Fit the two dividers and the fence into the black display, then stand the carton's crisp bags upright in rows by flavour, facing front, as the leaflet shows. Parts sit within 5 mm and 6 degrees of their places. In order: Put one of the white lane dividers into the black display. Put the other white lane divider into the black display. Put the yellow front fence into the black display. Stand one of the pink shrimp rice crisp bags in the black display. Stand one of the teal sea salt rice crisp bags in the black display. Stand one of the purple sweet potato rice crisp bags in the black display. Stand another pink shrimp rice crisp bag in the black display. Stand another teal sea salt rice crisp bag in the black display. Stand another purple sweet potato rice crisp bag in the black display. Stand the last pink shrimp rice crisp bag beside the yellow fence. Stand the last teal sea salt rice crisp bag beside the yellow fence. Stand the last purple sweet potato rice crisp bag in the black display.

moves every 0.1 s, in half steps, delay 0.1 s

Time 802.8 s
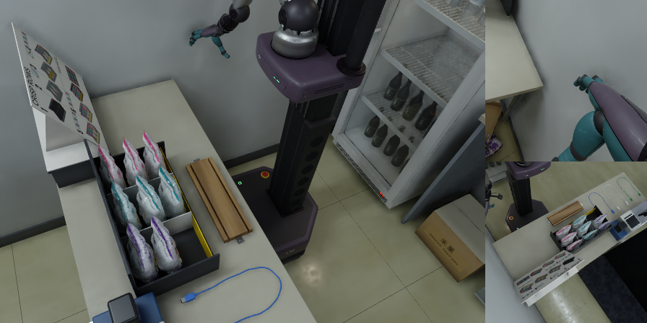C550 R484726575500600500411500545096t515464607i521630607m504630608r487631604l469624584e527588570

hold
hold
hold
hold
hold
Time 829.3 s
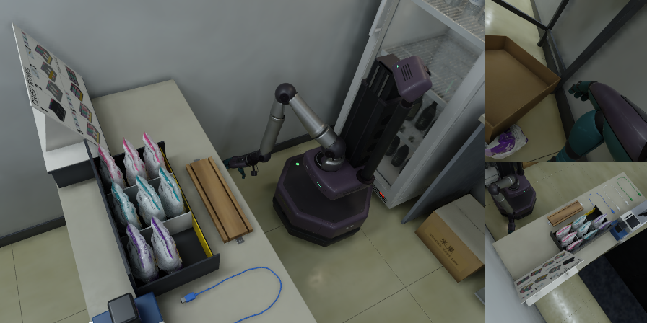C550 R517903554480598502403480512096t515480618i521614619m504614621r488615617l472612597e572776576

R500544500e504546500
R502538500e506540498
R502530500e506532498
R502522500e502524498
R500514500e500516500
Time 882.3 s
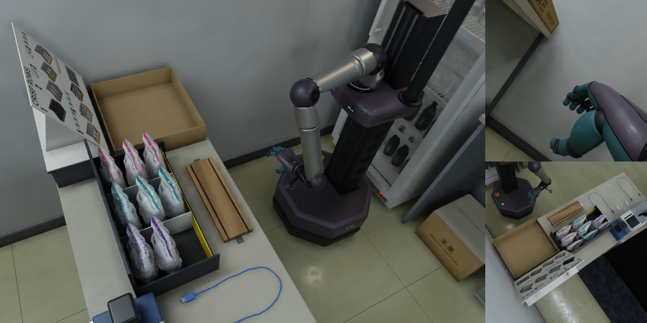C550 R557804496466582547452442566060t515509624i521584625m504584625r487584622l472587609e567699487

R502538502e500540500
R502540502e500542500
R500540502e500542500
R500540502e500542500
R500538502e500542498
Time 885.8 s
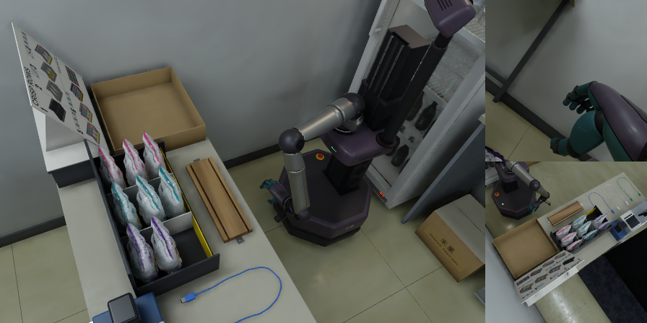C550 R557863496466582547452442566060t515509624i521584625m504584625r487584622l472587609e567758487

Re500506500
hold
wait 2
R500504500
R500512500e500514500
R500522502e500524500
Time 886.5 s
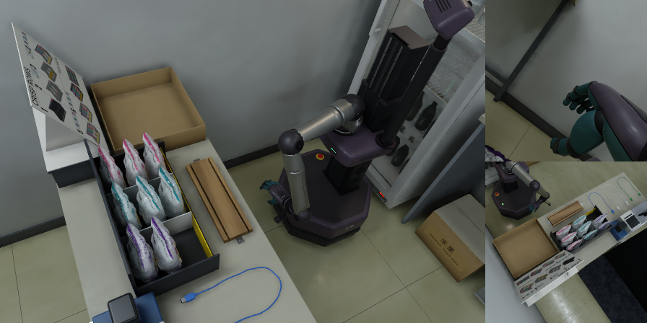C550 R557864496466582547452442566060t515509624i521584625m504584625r487584622l472587609e567760487

R500532502e500534500
R500542502e502542498
R502552502e502552498
R502554502e502556498
R502550502e500552500
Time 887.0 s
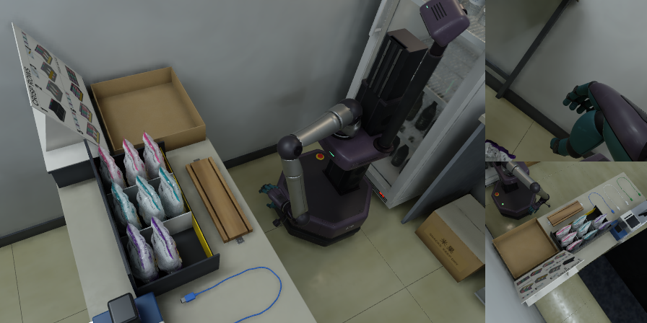C550 R557871496466582547452442566060t515509624i521584625m504584625r487584622l472587609e567767487

R500546500e500548500
R500546500e500548500
R500546500e500546500
R500546502e500548500
R500546502e500548500
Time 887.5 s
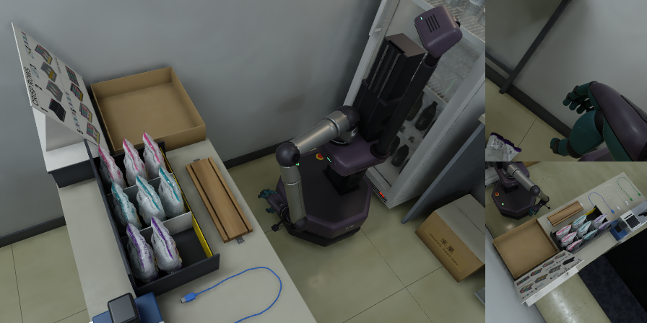C550 R557883496466582547452442566060t515509624i521584625m504584625r487584622l472587609e567778487

R500546502e500548500
R500546502e500546500
R500544500e500546500
R500546500e500546500
R500546500e500548500
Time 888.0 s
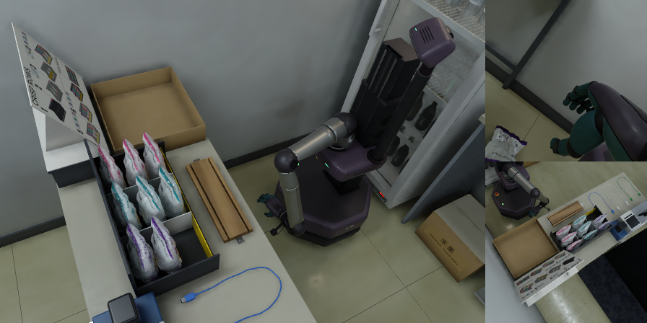C550 R557893496466582547452442566060t515509624i521584625m504584625r487584622l472587609e567788487

R502548502e500548500
R502546502e500548500
R500544502e500546500
R500544500e500546500
R500544500e500546500
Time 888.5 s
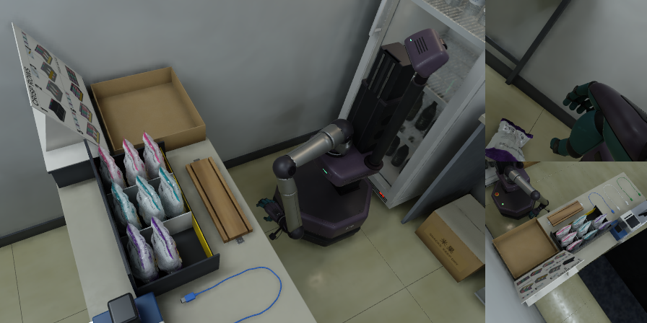C550 R557903496466582547452442566060t515509624i521584625m504584625r487584622l472587609e567798487

R500542500e500544500
R500540500e500542500
R500540500e500542500
R500540502e500542500
R500540502e500542500
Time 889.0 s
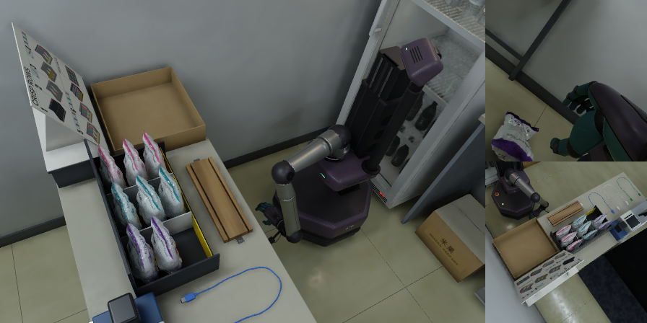C550 R557913496466582547452442566060t515509624i521584625m504584625r487584622l472587609e567808487

R500538502e500540500
R500536500e500538500
R500536500e500538500
R500536500e500538500
R500536500e500538500
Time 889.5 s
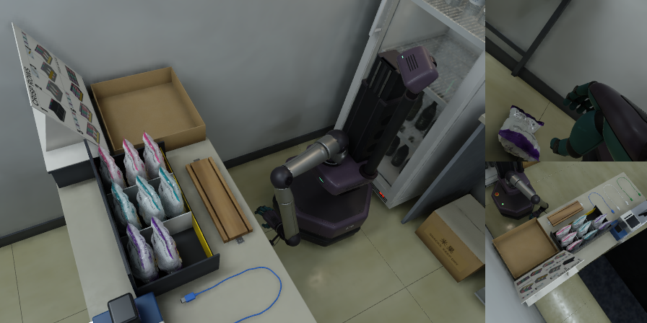C550 R557921496466582547452442566060t515509624i521584625m504584625r487584622l472587609e567816487

R500536500e500538500
R500536500e500536500
R502536502e500538498
R500544502e500544498
R500548502e500550500
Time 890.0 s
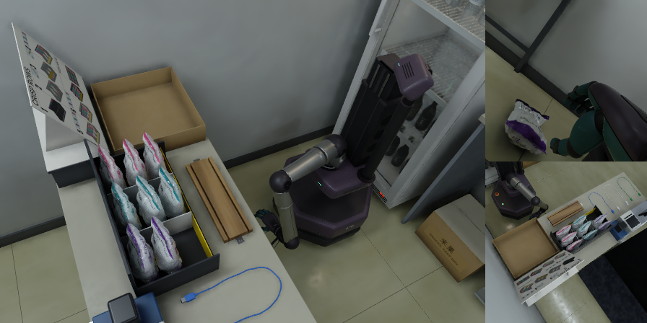C550 R557929496466582547452442566060t515509624i521584625m504584625r487584622l472587609e567824487

R500546500e500548500
R500538500e500542500
R500530500e498532502
R500518500e498524500
hold
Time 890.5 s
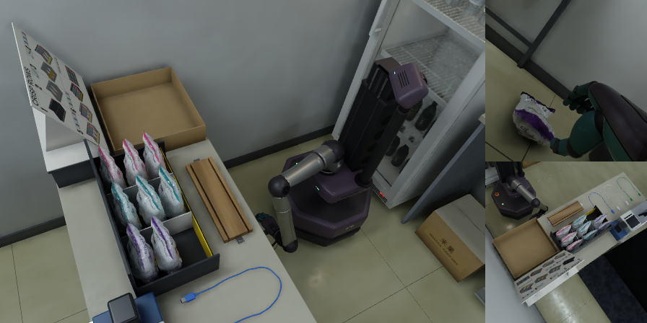C550 R557938496466582547452442566060t515509624i521584625m504584625r487584622l472587609e567833487

hold
R500500500
hold
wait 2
R494518506505500512500
R489536511510500521500i500501500m500501500r500501500e532556466
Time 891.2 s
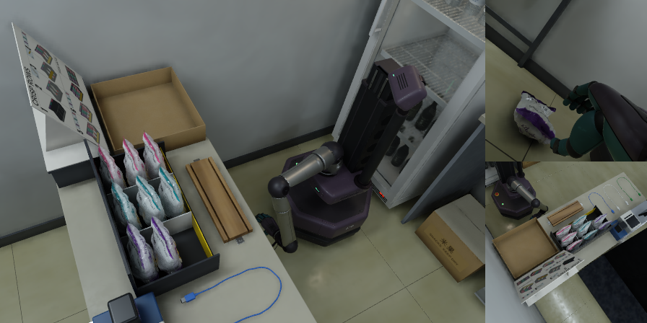C550 R557939496466582547452442566060t515509624i521584625m504584625r487584622l472587609e567834487

R483550515516500529500e553576450
R479552513516502531500e563584448
R477554514516502533500e569592453
R479554513516502533500t500499500m500501500r501501500l500501500e568598465
R481546513514500529500e557592480
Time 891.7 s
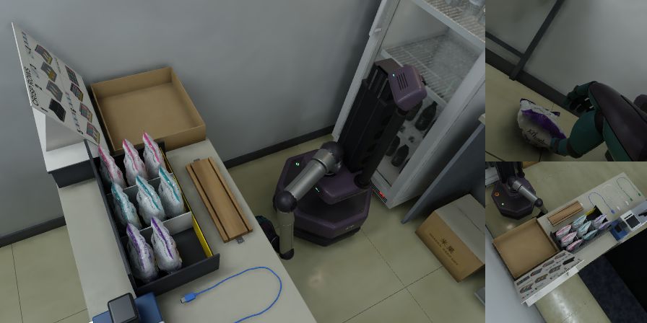C550 R552949499451567556467426559061t515509624i521585625m504585625r487585622l472587609e577849478

R487538511511500521500r500501500
R490522507507500514500
hold
R498502500
hold
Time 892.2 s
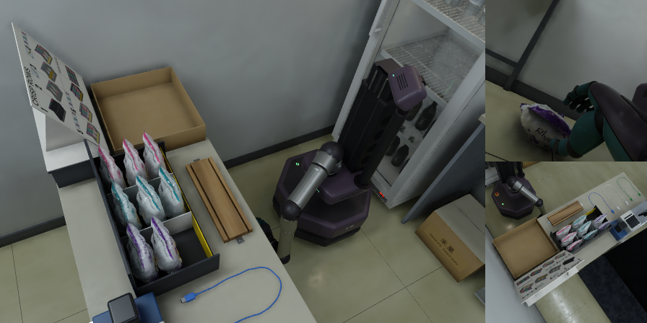C550 R549955501443556560477419553062t515509624i521585625m504585625r487586622l472588609e585864476

hold
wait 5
R489504511t500501500m500499500r500499500l500499500
R477508522t500502500i500499500m500499500l500498500
R470512530t500501500
R468512530t500501500r500499500l500499500
